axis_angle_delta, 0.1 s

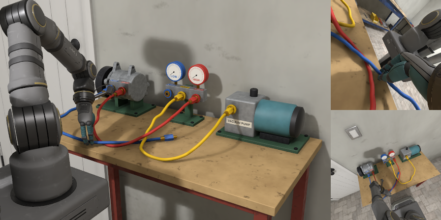R 325 110 22, 2 -4 -100, -83 -56 0, 5, tips 13 27 106, 18 45 106, 4 45 107. Base. Camera -439 -690 513, 77 53 -35, 56 -83 -2

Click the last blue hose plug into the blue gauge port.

position: -0.1 0.1 0.1; rotation: -0.01 0.00 1.00 7.1; gripper: 0.0; thumb: 0.3 2.9 -1.1; index: -0.2 -1.8 -0.7; middle: 0.0 -1.0 -0.5
base: 0.0 0.0 0.0
